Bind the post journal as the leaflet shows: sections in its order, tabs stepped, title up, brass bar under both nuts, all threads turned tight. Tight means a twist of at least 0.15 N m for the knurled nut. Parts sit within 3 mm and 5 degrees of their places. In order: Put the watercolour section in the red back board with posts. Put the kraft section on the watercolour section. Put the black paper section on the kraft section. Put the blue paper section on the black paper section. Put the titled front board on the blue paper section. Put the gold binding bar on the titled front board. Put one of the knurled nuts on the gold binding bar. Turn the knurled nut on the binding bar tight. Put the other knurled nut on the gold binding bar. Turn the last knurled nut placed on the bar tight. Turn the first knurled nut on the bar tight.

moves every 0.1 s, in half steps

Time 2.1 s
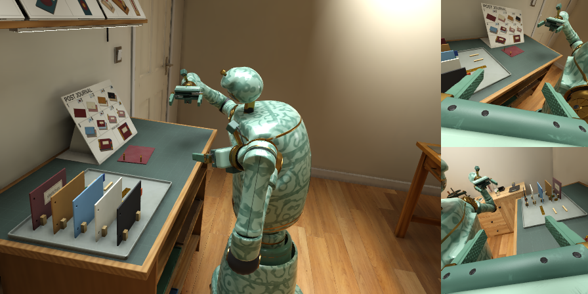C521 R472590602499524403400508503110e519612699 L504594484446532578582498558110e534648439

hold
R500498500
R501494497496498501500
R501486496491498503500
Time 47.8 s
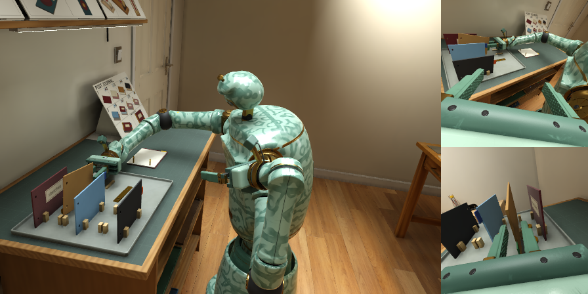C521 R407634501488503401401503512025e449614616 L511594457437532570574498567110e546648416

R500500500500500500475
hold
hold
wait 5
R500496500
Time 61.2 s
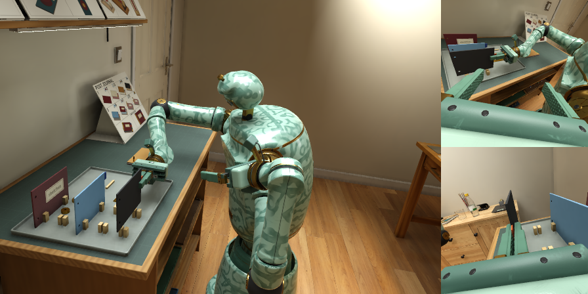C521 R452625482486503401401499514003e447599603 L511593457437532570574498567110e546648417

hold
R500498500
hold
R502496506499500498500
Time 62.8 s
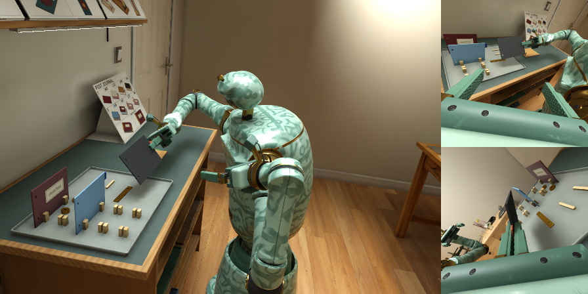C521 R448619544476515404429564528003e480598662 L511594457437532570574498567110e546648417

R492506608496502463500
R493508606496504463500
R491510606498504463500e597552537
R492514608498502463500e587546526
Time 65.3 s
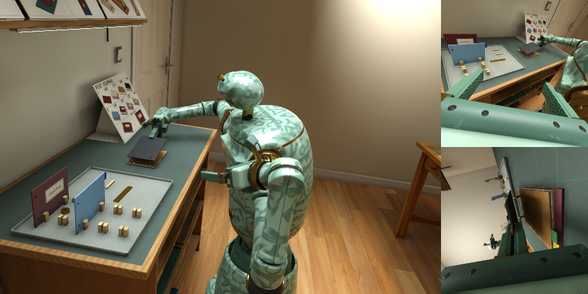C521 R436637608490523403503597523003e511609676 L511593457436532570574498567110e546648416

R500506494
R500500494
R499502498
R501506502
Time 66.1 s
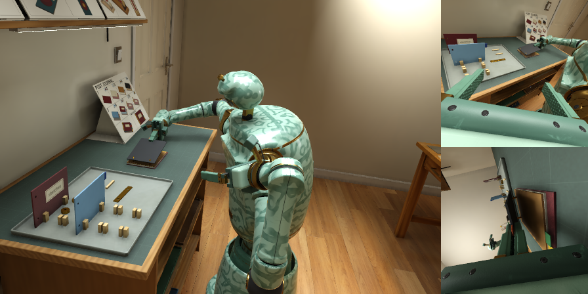C521 R436640608489522403503598521003e510609675 L511593457436532570574498567110e546648416

hold
hold
hold
R500500500500500500500
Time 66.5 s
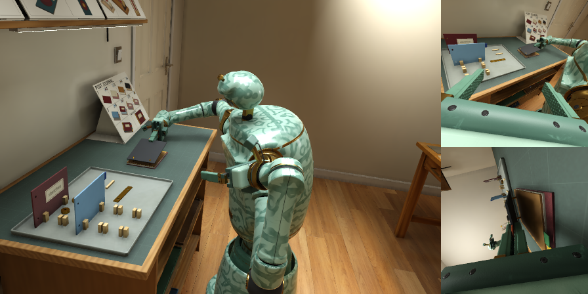C521 R436640608489521403503598521003e510609675 L511594457437532570574498567110e546648416

hold
hold
hold
R500500500500500500500
hold
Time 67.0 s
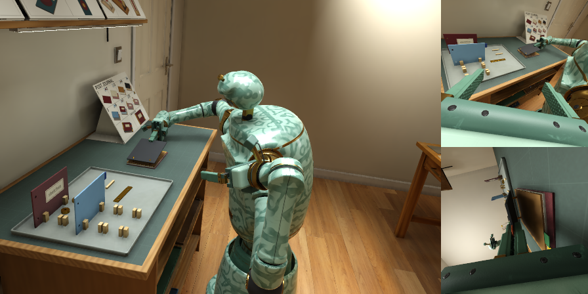C521 R436640608490520403502598520003e510609675 L511593457437532570574498567110e546648416

hold
hold
R502498499502500499527
hold
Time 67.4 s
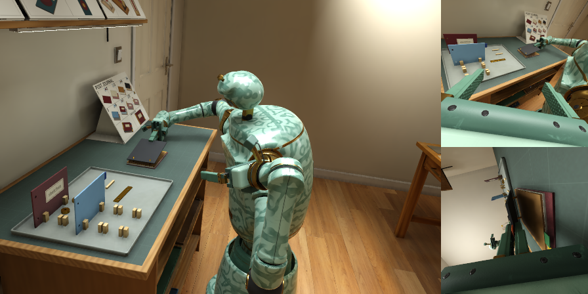C521 R436640608490520403503598520021e510609675 L511593457437532570574498567110e546648416

hold
hold
R502500506
R503502522506500500500
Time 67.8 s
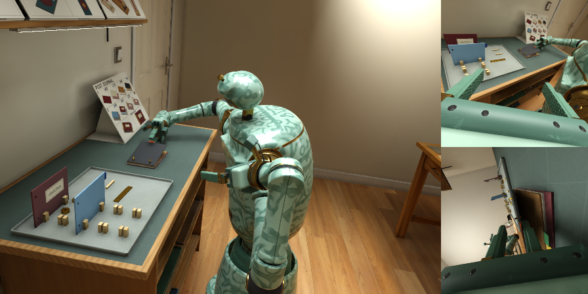C521 R436640609490521403503598521030e510609675 L511594457437532570574498567110e546648416

R506500538
R508488544
R508480542
R506486523
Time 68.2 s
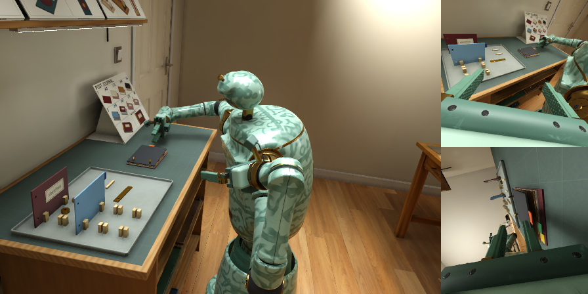C521 R438638618489523403503597523030e514609676 L511593457437532570574498567110e546648416

R503496508
R500500500
hold
R501494496501500502495
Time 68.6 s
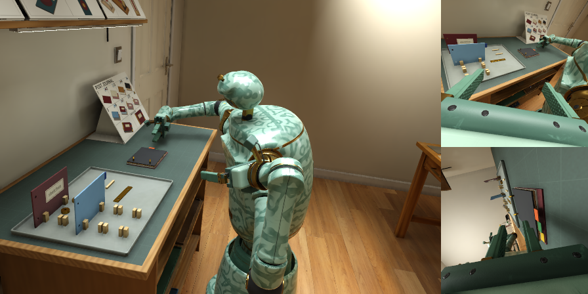C521 R438638618490523403503597523030e514609676 L511593457437532570574498567110e546648416

R502472480498500511500
R502454463494500521500
R506454447491500528500
R504466435487502532500
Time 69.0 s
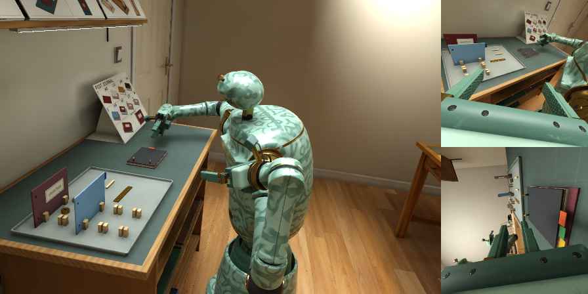C521 R438629609486516402486597518025e516610676 L511593457437532570574498567110e546648416

R502476430487502532500e497512497
R499480427488500534500e489510498
R495478423488500534500e476500498
R493480422488502534500e461484496
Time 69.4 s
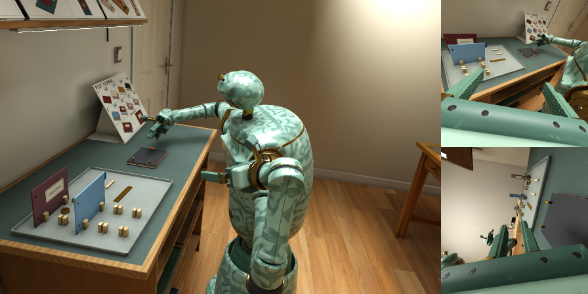C521 R438624592484503401463592509025e513611676 L511594457437532570574498567110e546648417

R490480419491502535500e449476492
R485480417493502536500e437476488
R480478414493500536500e428476480
R477480413495500535500e421480472
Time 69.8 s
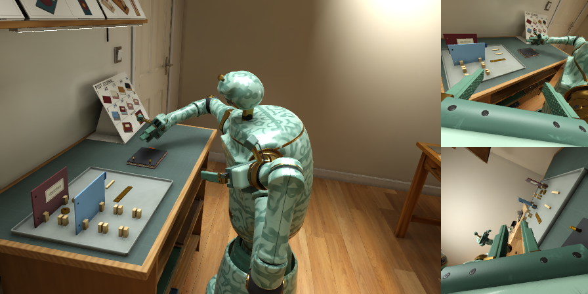C521 R434620574484493402440580504025e500606673 L511594457436532570574498568110e546648416

R476482409497502535500
R475484407497502535500
R476488405499500536500
R476492403501502535500
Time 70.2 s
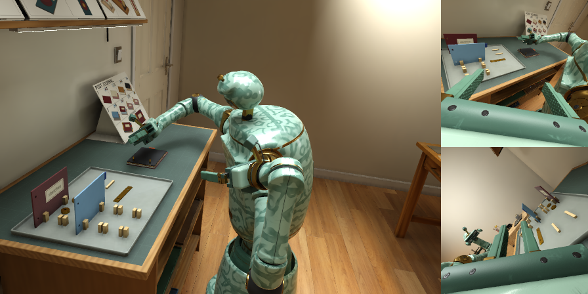C521 R429617553487488402421561503025e481604664 L511594457436532570574498568110e546648416

R478496402505502534500e423508440
R481502399508502535500e428510436
R483506398510502535500e433516432
R486510397511504532500e441524431
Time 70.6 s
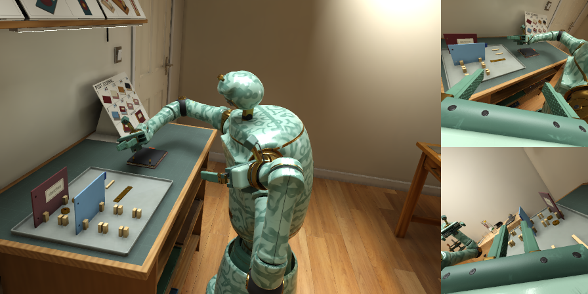C521 R425618531489491401408538507025e466606650 L511594457436532570574498568110e546648416

R489510398513504532500
R491508399515504531500
R493512397518504530500
R496516400518504530500
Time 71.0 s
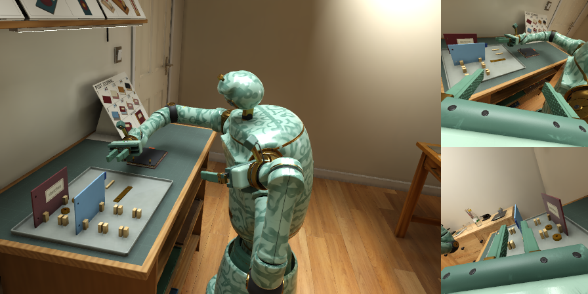C521 R423620509488499401402515512025e455610633 L511594457437532570574498568110e546648417

R498526412514504529500
R496530432511504526500
R496520463
R501506489501502504500
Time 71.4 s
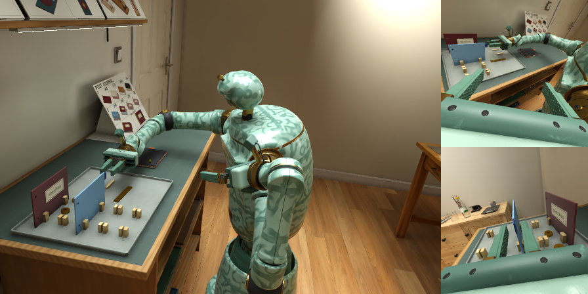C521 R423625497486504401401500514025e451616621 L511594457437532570574498567110e546648417

hold
hold
hold
hold
Re497486499
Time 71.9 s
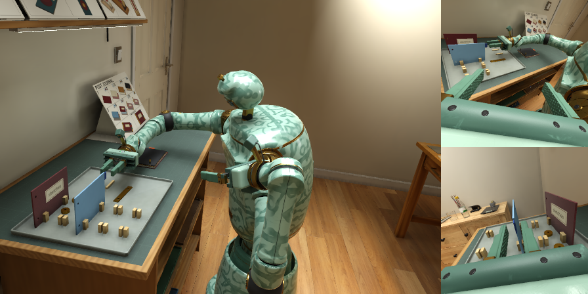C521 R423625497486504401401500514025e451617621 L511594457437532570574498567110e546648417

hold
R500498500501500502500
Re495480497
hold
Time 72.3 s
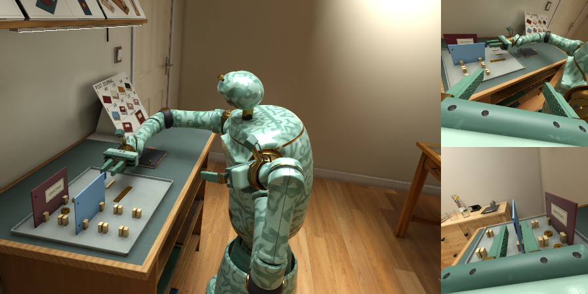C521 R423625497486504401401499514025e450613620 L511594457437532570574498567110e546648417

Re497478497
hold
hold
hold
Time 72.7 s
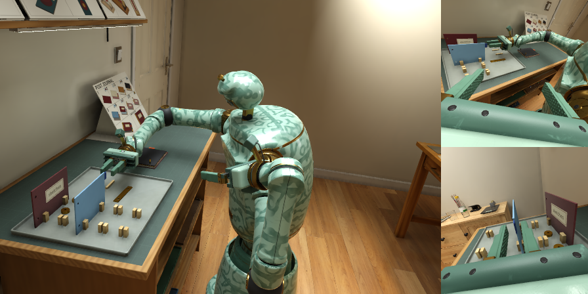C521 R423625497486504401401499514025e450610620 L511594457437532570574498567110e546648416

R500500500
R500502500
R499516490e498514488
R496532476e496530476
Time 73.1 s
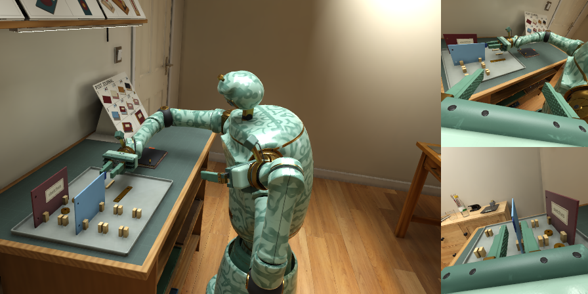C521 R423628495486504401401499514025e449612619 L511593457436532570574498567110e546648416

R494538470e495536468
R496536470500498500500e497534467
R496526470
R495516472
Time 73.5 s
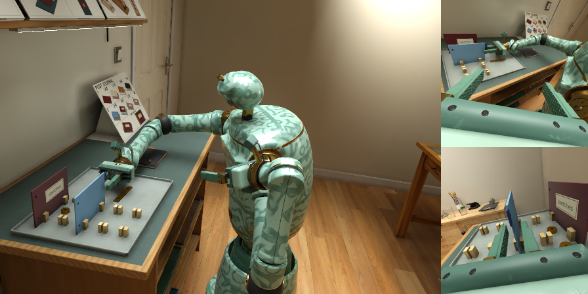C521 R421635488487504401401499513025e449618612 L511593457436532570574498567110e546648416

R498508482
hold
hold
hold
hold
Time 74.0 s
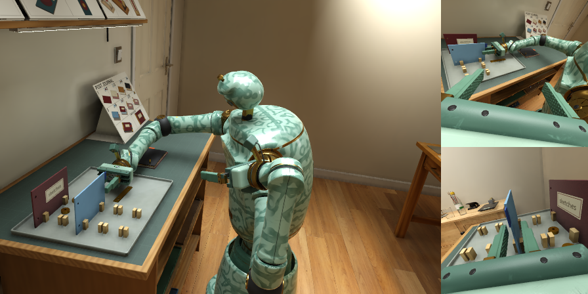C521 R421635487487504401401499513025e449619609 L511594457437532570574498567110e546648416

R501500502500500500475
hold
hold
R500498500
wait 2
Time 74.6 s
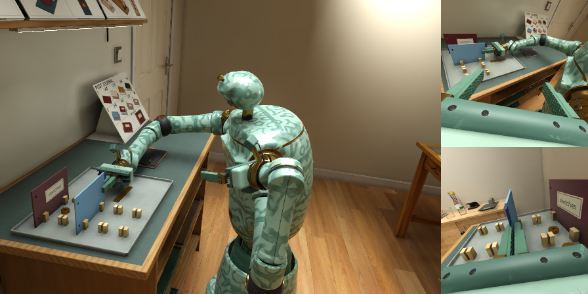C521 R421635487487504401401500513003e449619609 L511594457437532570574498567110e546648416

hold
hold
R500490500
R500472500
R500456500e500492506
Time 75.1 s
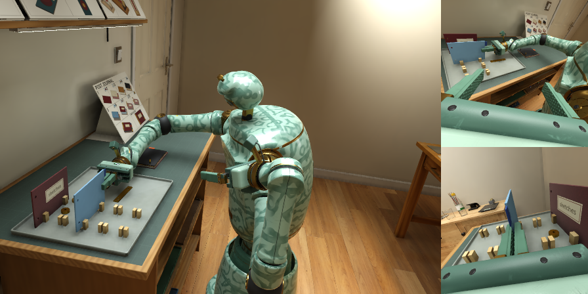C521 R421632487487504401401500513003e448617610 L511594457437532570574498567110e546648416

R501448502
R499454503
R500474500
hold
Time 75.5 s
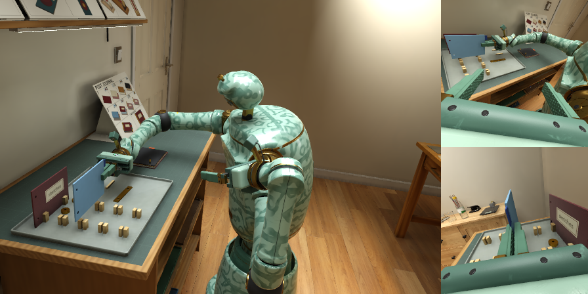C521 R421624487487504401401499513003e448614611 L511594457437532570574498567110e546648417

hold
hold
R505486534492500490500
R506476568487498479500
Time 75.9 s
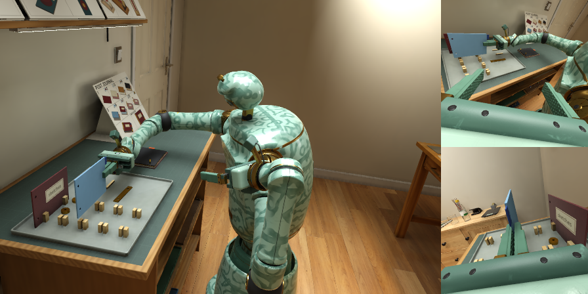C521 R421623492487501401401505513003e448614613 L511594457437532570574498567110e546648416

R505476591483496474500
R508480599480496473500
R511486602482496470500
R511486602482494470500e535474579
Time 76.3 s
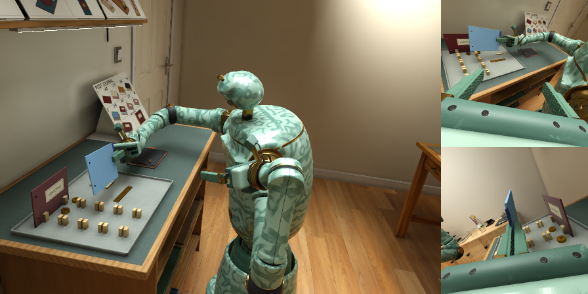C521 R423619513489491401404528509003e454611631 L511594457437532570574498567110e546648417

R513486601483496470500e541470577
R514486603487496468500
R515486602489498468500
R517490602490498465500
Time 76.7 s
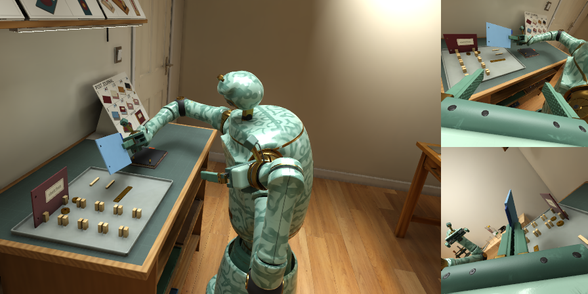C521 R426616535487485402414550504003e464605648 L511593457437532570574498567110e546648416

R515496602494498464500
R515502602497498465500e569478561
R514508603501498466500e572478556
R513512601503498465500e577498552
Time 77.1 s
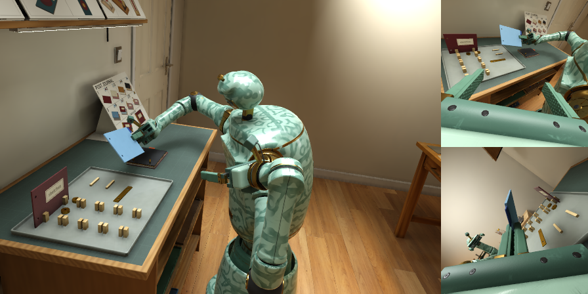C521 R428617557484488402430571503003e479601662 L511594457437532570574498567110e546648417

R512518597505498465500e580514549
R512520597507500466500e577518540
R510522592507500466500
R510520587509500465500
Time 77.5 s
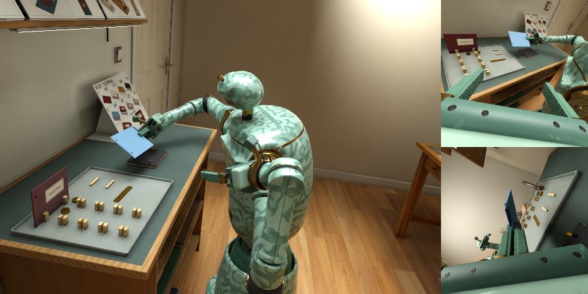C521 R430622577482498402450587507003e496605671 L511593457437532570574498567110e546648416

R513520582511498465500
R515520577512498466500
R515520571512500466500
R515520569512500466500
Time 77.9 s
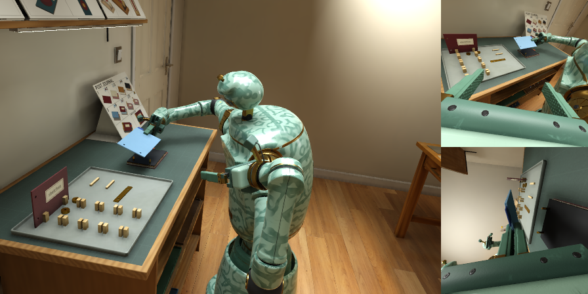C521 R433626594484511402474595515003e507608675 L511593457437532570574498567110e546648416

R513520565512498466500
R515522563511498465500
R513526552509500465500
R512528542506500468500
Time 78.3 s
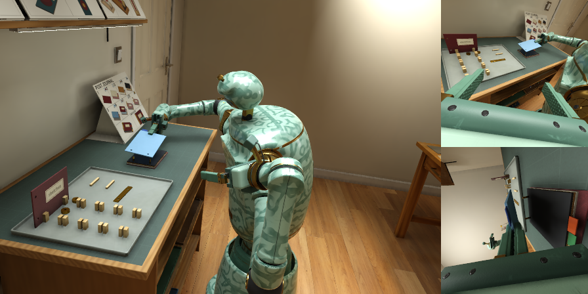C521 R436631606488522403498597522003e512609676 L511593457437532570574498567110e546648416

R508520525504500480500
hold
hold
hold
R500502500
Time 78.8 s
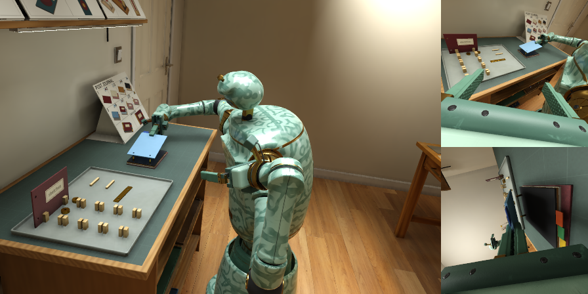C521 R436633608490524403504597524003e512608676 L511593457437532570574498567110e546648416

R502508499501500502500
R502510499
R503510501
R503510501
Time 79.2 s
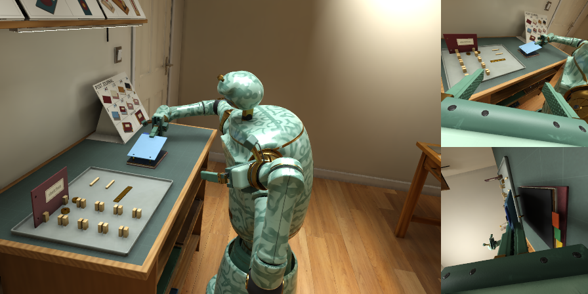C521 R437635608490524404503597524003e512608676 L511593457437532570574498567110e546648416

R502510499
R501508496
R498508494
R499506492
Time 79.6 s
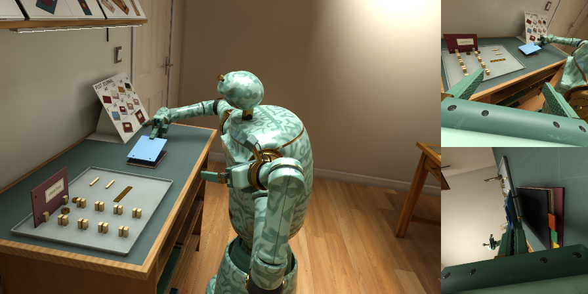C521 R437637607490524403503597523003e511608676 L511594457436532570574498567110e546648416

R500502494
R502502499
R501506504
R501510504
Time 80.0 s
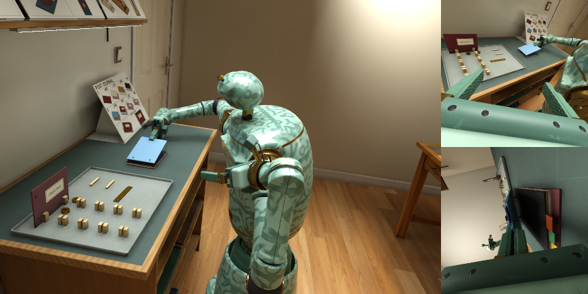C521 R437638607490524403503597524003e511608676 L511594457437532570574498567110e546648416

R501510502
R501510502
hold
hold
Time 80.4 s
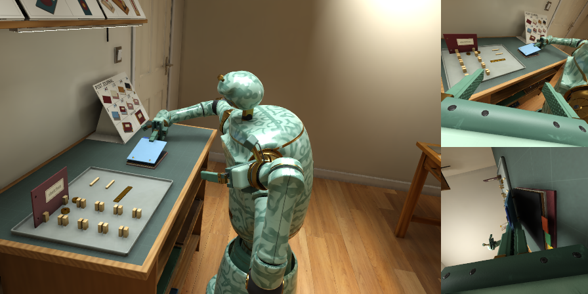C521 R437640607490522403503598522003e510608676 L511593457436532570574498567110e546648416

hold
R500500500500500500500
hold
hold
